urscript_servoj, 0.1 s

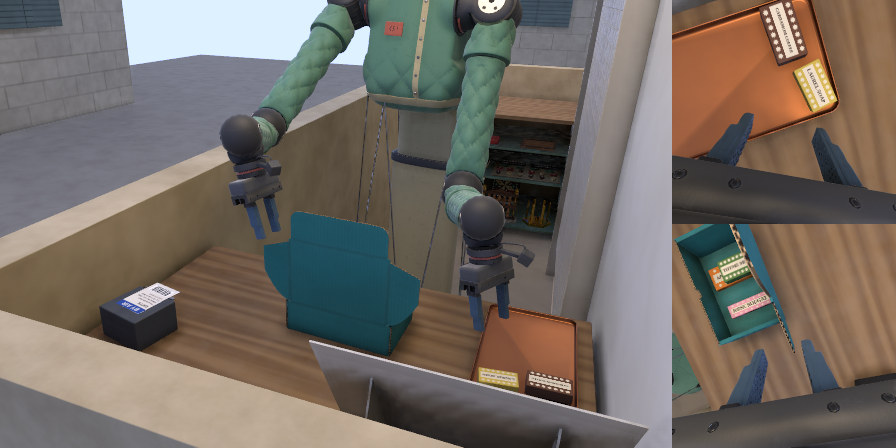R joints 49 7 -39 69 47 -94 -51, 929 39 234, 1 31 -95, 100 -5 0, 40. L joints 25 2 21 84 -18 -96 43, 815 510 109, 10 25 -96, 92 -39 0, 68. Torso joints 944. Base. Camera 1795 709 709, -80 -46 -39, -51 86 2
servoj([0.8510, 0.1171, -0.6768, 1.2008, 0.8272, -1.6384, -0.8876]) # right
rq_move(162) # right
servoj([0.4380, 0.0428, 0.3626, 1.4613, -0.3120, -1.6826, 0.7501]) # left
rq_move(98) # left
set_torso([0.944])
set_base([0.000, 0.000, 0.0000])

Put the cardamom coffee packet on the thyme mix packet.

servoj([0.8503, 0.1181, -0.6765, 1.2034, 0.8275, -1.6394, -0.8867]) # right
servoj([0.5073, 0.0606, 0.4316, 1.3397, -0.3814, -1.6523, 0.9302]) # left
set_base([0.000, 0.000, -0.0001])
